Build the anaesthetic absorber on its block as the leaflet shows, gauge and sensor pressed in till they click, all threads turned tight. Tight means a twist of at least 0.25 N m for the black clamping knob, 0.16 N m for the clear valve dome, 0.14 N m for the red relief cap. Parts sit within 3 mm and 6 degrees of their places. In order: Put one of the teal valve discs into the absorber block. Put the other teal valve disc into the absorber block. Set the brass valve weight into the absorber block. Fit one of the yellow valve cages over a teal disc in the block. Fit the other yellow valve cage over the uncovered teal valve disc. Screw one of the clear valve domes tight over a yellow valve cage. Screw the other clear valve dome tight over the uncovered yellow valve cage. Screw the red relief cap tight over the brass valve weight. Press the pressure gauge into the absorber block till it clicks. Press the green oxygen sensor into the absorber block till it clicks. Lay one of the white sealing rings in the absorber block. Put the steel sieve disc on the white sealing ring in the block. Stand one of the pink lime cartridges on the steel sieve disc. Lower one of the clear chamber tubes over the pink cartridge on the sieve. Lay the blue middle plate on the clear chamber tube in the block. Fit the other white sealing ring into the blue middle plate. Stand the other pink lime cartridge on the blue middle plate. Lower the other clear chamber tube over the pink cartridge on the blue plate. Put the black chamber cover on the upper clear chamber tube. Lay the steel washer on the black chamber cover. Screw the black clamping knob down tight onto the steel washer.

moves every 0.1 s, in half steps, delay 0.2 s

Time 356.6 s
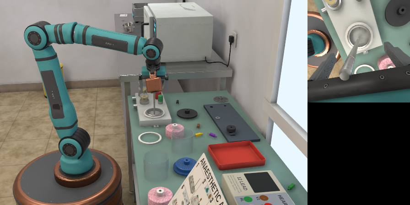C525 R505675656500598521600500498110

R498386500
R498400500
R500416500
R500436500
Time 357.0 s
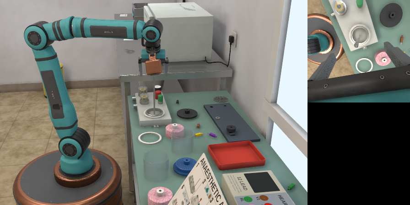C525 R505654656501598521600500498110

R500456500
R498476500
hold
hold
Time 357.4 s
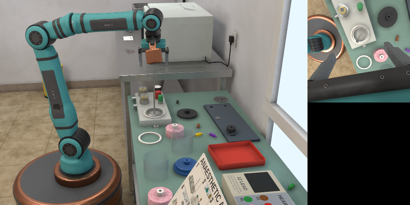C525 R505644656500598521600500499110

hold
R502480506500500500497
R513466511
R533470528500500500497
R556490543
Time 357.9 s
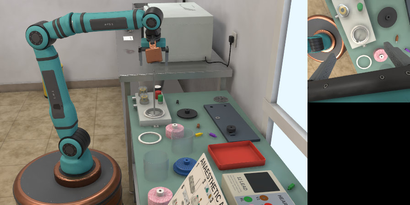C525 R505643656500598521600500499107

R579518558502500500497
R591538568
R596554571504498500497
R596558573506498500500
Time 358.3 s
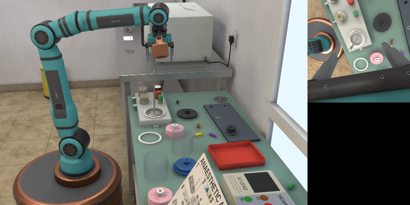C525 R514640663500598521600500499101

R596560574508498498497
R595560574508498498500
R595562572508498498497
R597562572508498500500
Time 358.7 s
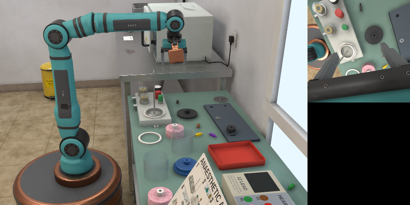C525 R532650676500597523600501500095

R597564571508498500497
R595564571
R592566571508498498497
R592566571508498498500
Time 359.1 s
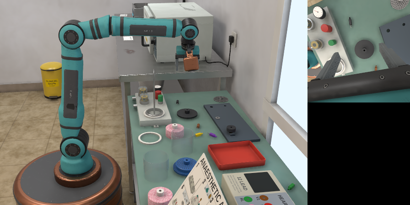C525 R547660687499596527600500501089

R594568569508498500497
R594568570508500500500
R594568570508500500497
R592568568508498498500
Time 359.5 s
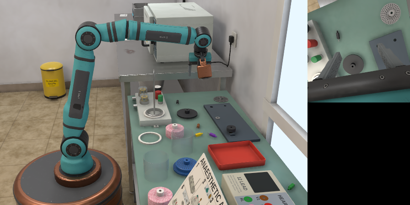C525 R564672700499595531600500503083

R592568568506498498497
R590570566506498500500
R587574562504500500497
R579578557504500500500
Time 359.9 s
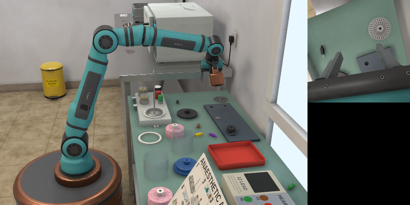C525 R583687714498594535600500504077

R563576545504500498497
R545570531
R526558518502500498497
R512544508
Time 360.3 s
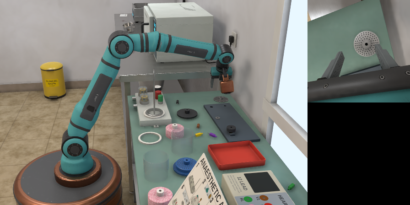C525 R596699724498593537600501504071

R502526502500500500497
R498508500
R498498500500500500497
hold
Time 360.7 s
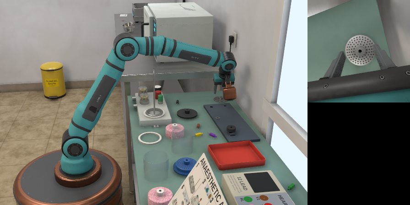C525 R601710727498593538600500505065

R498498498500500500497
R498498498
R498498498500500500497
R498496498
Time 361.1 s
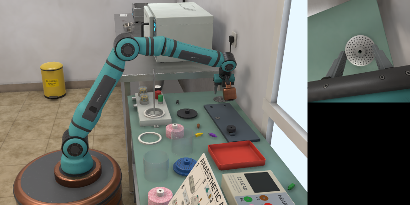C525 R601710727498593537600500505059

R498496496500500498497
hold
R498496496500500500497
hold
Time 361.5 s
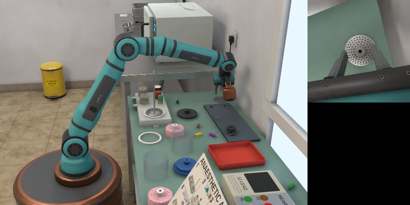C525 R601710727498593537600500505053

R498496498500500500497
hold
R498500500500500500497
R498518498
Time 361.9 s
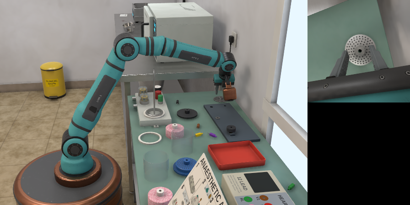C525 R601710727498593537600500505047

R500534496500500500497
R498540496
R498532496
R498518498
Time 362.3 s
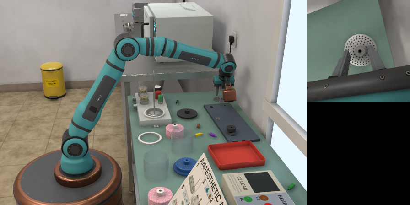C525 R601713727498593537600500505041

hold
hold
hold
R498498498500500500480
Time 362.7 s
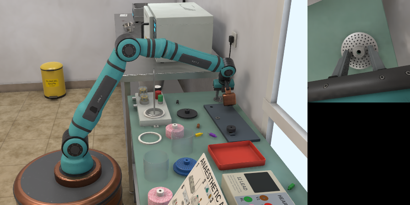C525 R601718726498593537600500505041

hold
hold
hold
hold
